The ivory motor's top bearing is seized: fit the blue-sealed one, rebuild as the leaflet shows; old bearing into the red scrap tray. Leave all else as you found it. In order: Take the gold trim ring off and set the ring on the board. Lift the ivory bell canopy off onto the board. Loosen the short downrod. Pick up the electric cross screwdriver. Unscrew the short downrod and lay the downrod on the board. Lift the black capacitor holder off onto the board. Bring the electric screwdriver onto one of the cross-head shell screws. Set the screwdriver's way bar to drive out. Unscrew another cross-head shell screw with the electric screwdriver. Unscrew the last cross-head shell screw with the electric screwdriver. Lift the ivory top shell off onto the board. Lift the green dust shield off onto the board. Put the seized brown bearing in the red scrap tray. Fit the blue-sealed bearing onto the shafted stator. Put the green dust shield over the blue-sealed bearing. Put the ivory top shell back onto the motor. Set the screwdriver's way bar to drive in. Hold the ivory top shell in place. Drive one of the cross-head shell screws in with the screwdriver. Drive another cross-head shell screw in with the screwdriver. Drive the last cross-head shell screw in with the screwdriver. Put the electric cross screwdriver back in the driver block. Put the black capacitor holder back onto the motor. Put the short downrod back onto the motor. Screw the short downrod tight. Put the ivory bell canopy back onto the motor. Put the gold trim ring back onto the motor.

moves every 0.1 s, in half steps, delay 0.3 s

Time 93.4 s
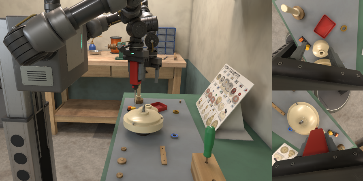C518 R498572509500600500417500556042e496479451 L518587552500600500584500446066e503494606

R500518500
hold
hold
hold
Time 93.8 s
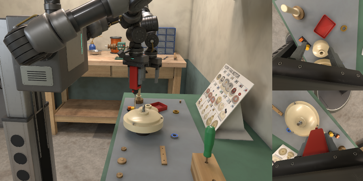C518 R498577509500600500417500556042e497482452 L518587552500600500584500446066e503494606

hold
hold
hold
hold
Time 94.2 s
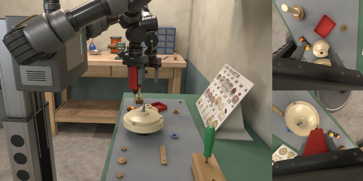C518 R498577509500600500417501556042e497483452 L518587552500600500584500446066e503494606

hold
R502514499
hold
hold
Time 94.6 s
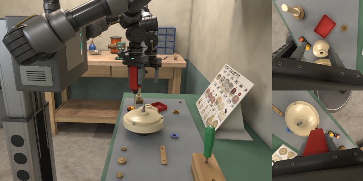C518 R498577509501600500417501556042e497482452 L518587552500600500584500446066e503494606

hold
hold
hold
hold
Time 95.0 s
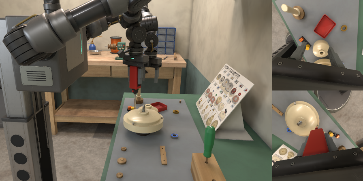C518 R498576509500600500417500556042e497482452 L518587552500600500584500446066e503494606

R500516500
hold
R500514500
hold
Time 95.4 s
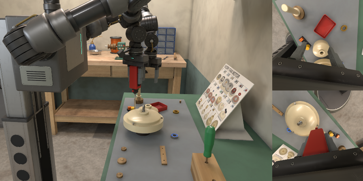C518 R498576509500600500417501556042e497482452 L518587552500600500584500446066e503494606

hold
hold
hold
hold
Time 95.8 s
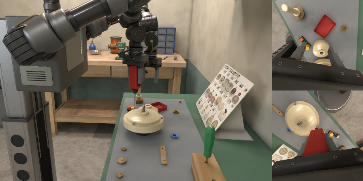C518 R498576509501600499417501556042e497482452 L518587552500600500584500446066e503494606

R502516499
hold
hold
hold
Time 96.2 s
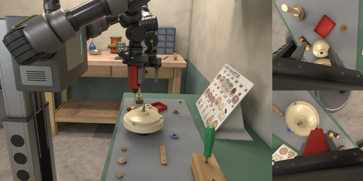C518 R498576509501600499417501556042e497482452 L518587552500600500584500446066e503494606

hold
hold
hold
hold
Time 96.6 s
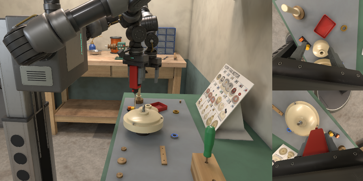C518 R498576509500600500417500556042e497482452 L518587552500600500584500446066e503494606

hold
hold
hold
hold
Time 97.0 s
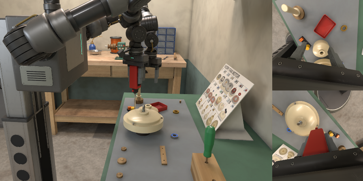C518 R498576509500600500417500556042e497482452 L518587552500600500584500446066e503494606

hold
hold
hold
hold
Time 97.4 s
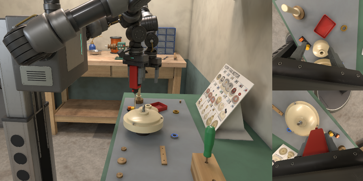C518 R498576509500600500417500556042e497482452 L518587552500600500584500446066e503494606

hold
hold
hold
R499502498
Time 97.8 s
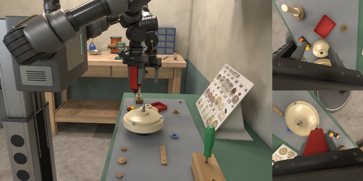C518 R498576509500600500417500556042e497482452 L518587552500600500584500446066e503494606

R501484497
R507454496e485468488
R517432489e478454479
R537444475e485464470
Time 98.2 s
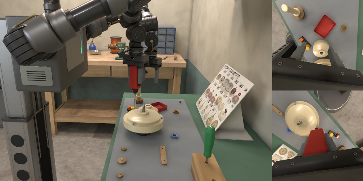C518 R498576509500600500417500556042e497482452 L518587552500600500584500446066e503494606

R558472460e498486465
R581496448e507502461
R594506442e511508463
R594510442e511512468
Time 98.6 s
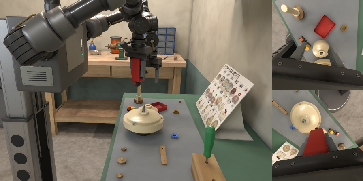C518 R503566506500600500417500556042e494475446 L518587553500600500584500446066e503494606

R581508448e510512475
R559504461e506508486
R538502477e503504492
R517500489e501502497
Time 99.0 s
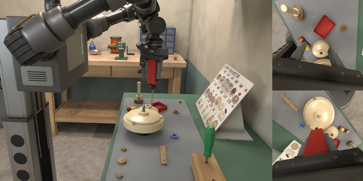C518 R520567495499600500417500556042e496477441 L518587552500600500584500446066e503494606

Re499500498
hold
hold
hold
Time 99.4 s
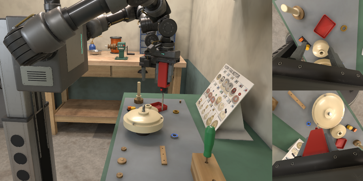C518 R529568490500600500417500556042e497479439 L518587552500600500584500446066e503494606

R498510501
R498524501
R498532501
R501532502
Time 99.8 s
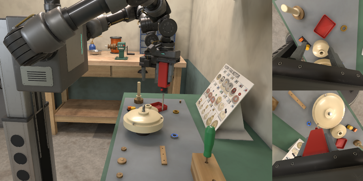C518 R529568489500600500417500556042e497479439 L518587552500600500584500446066e503494606

R500528500
R498524501
R497520499
R498518501
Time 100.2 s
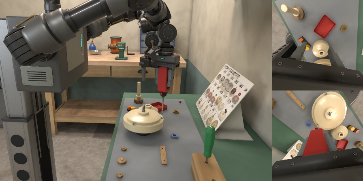C518 R529573490500600499417500556042e499482439 L518587552500600500584500446066e503494606

R499516498
R500516500500500500500
R502516499
hold
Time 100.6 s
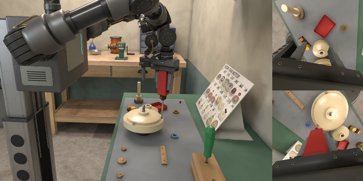C518 R529577490500600500417501556042e500485439 L518587552500600500584500446066e503494606

hold
hold
R502516499
hold
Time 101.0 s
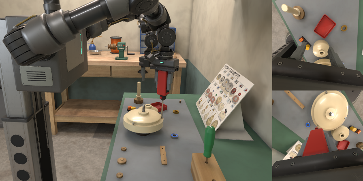C518 R529577490501600499417501556042e500485439 L518587552500600500584500446066e503494606

R502516499
hold
hold
R502516499
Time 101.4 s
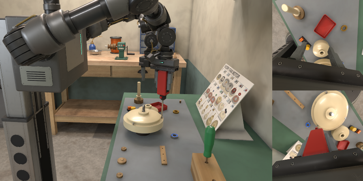C518 R529576490501600499417501557042e500485439 L518587552500600500584500446066e503494606

hold
R502514499
hold
hold
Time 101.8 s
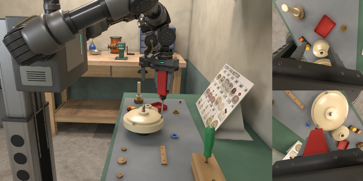C518 R529577490500600499417501556042e500485439 L518587552500600500584500446066e503494606

R502512499
hold
hold
hold
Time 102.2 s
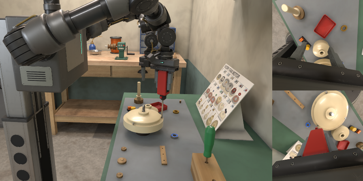C518 R529577490501600499417501556042e500485439 L518587552500600500584500446066e503494606

hold
R500512500
hold
hold
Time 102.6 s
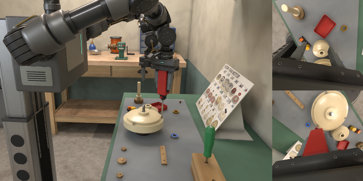C518 R529576490500600499417501556042e500485439 L518587552500600500584500446066e503494606

hold
hold
hold
hold
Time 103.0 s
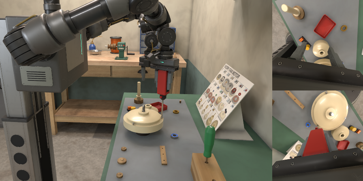C518 R529576490501600499417501556042e500484439 L518587552500600500584500446066e503494606

hold
hold
hold
hold
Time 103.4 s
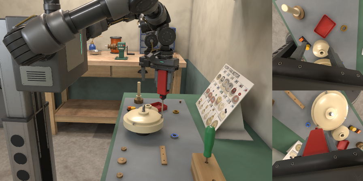C518 R529576490501600499417501556042e500484439 L518587552500600500584500446066e503494606

hold
hold
hold
hold
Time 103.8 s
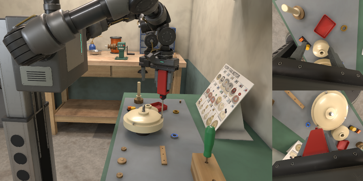C518 R529576490501600499417501556042e500484439 L518587552500600500584500446066e503494606

hold
hold
hold
hold
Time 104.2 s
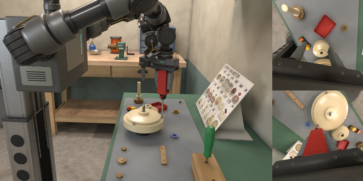C518 R529576490501600499417501556042e500484439 L518587552500600500584500446066e503494606

hold
hold
hold
hold
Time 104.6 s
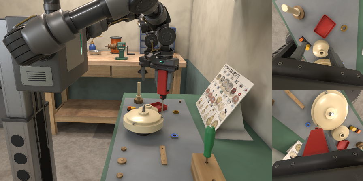C518 R529576490501600499417501556042e500484439 L518587552500600500584500446066e503494606

hold
hold
hold
R501512497
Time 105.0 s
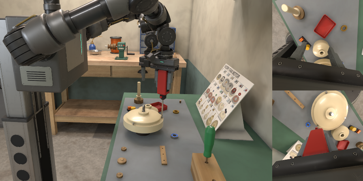C518 R529576490501600499417501556042e500484439 L518587552500600500584500446066e503494606

R501502497
R501484497e493484499
R497452495e482464496
R494426487500502500500e475450486
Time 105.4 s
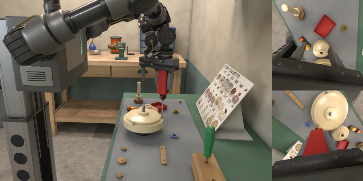C518 R529576490501600500417501556042e500484439 L518587552500600500584500446066e503494606

R481434467500508500500e477456462
R471458443500514500500e484470437
R465482417500518500500e486482411
R461494401500520500500e484488396 L502500495
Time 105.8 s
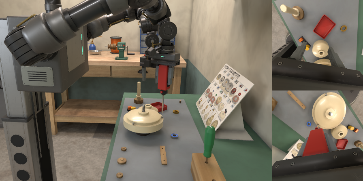C518 R529568489500600500418500557042e497479437 L518587553500600500584500446066e503494606

R455500393501522502500e477494393 L497502486
R451498393501524502500e469496390 L494502470
R451498393500524500500e465500395 L489504443
R452498392498524501500e458500398 L485506416
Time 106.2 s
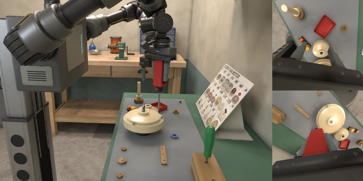C518 R521563471501600500426501567042e492474415 L518587552500600500584500446066e504494605

R452498392498522501500e452502401 L484508396
R453498394501522502500e444504403 L482508388
R456498399500522500500e443506408 L483506386
R457498410498520501500e443510419 L480508385
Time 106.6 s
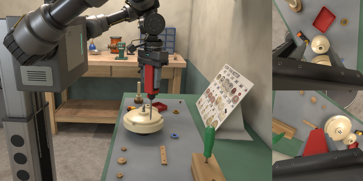C518 R512563452501600500437501578042e486474398 L516588542500600500584500446066e508494596

R469498433498514501500e455508442 L480508385
R481498458500510500500e470508463 L479508387
R493498481e486502485 L483506395
R498498496 L484508405
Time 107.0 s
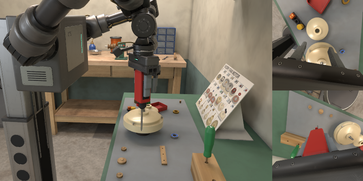C518 R503563431501600500449500586042e475475379 L513590518500600501584500446066e514494573

L490506431
L493502454
L497500481
L497500495
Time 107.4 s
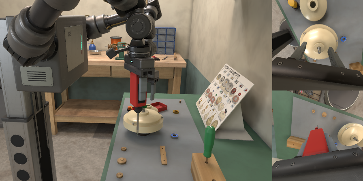C518 R501563425501600500453500588042e471476374 L509591496500600501584501446066e515496551

hold
hold
L499514503
L499530503
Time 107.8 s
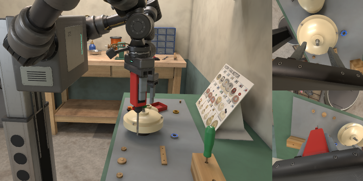C518 R501563425501600500453500588042e471476374 L508592490500600500584500446066e514497545

L499552503e508532494
L501562502
L500554500
L500536500
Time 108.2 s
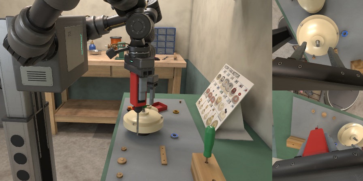C518 R501563425501600500453500588042e471476374 L508594490500600501584500446066e515499545

L498516501
hold
hold
L500500500500500500472
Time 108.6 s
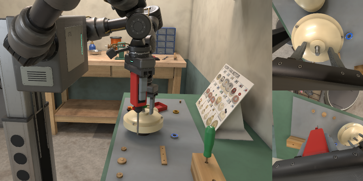C518 R501563425501600500453500588042e471476374 L508605490500600501584500446066e516506543

hold
hold
hold
hold
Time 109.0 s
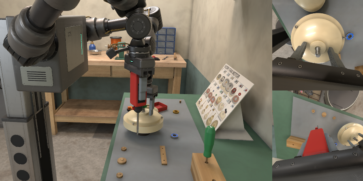C518 R501563425501600500453500588042e471476374 L508606490500600500584500446062e516507543

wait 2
L500494500
L500490500
L500486500
L498486501
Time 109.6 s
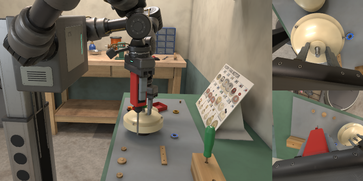C518 R501563425501600500453500588042e471476374 L508606490500600500584500446048e516507543

L498488501
hold
hold
hold
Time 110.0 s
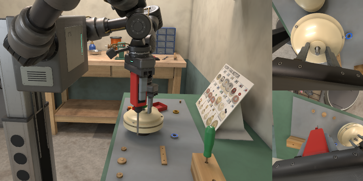C518 R501563425501600500453500588042e471476374 L508604490500600500584500446048e516506543

L500484500
L498468501
L498446501
L498430501
L500418500e485440514
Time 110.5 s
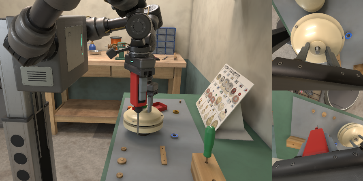C518 R501563425500600500453500588042e471476374 L508602490500600500584500446048e516505544

L504418503e481438516
L519430511e485448523
L539450519e491464531
L563480531e501488533
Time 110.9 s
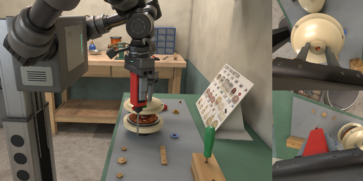C518 R501563425501600500453500588042e471476374 L508588490500600500584500446048e514495546

L583504541e507506537
L594518544e511518535
L598520547e510520529
L598520547e508518521
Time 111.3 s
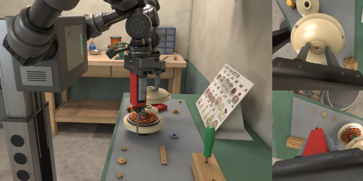C518 R501563425501600500453500588042e471476374 L518580495500600500584501446048e512488551

L598522547e507520514
L589530543e510528506
L577544537e512536501
L550570524e515552495
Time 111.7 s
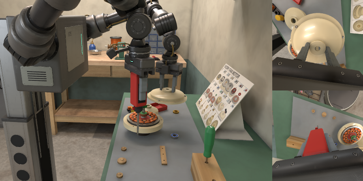C518 R501563426501600500453500588042e471476374 L538584505499600500584501446048e514492557

L521594512e516566492
L503606501499500498500e515572490
L497606499e512572489
L497592499
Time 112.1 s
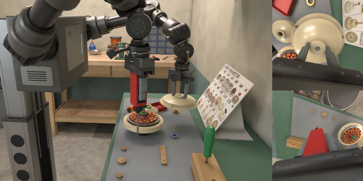C518 R501563426501600500453500588042e471476374 L551596511499600500584501446048e517500557

L497576499
L499550498
L497530499
hold
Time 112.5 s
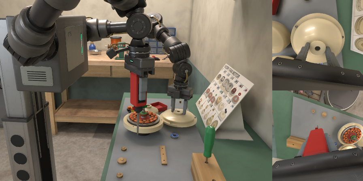C518 R501563425501600500453500588042e471476374 L552616511500600500584500446048e519514555

L497502499
hold
hold
L498500501500500500511
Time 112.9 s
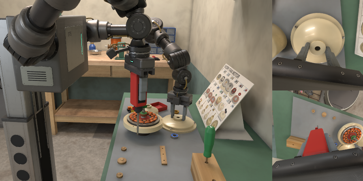C518 R501563425501600500453500588042e471476374 L552622511500600500584500446048e520520554

hold
hold
hold
L500498500
L500488500
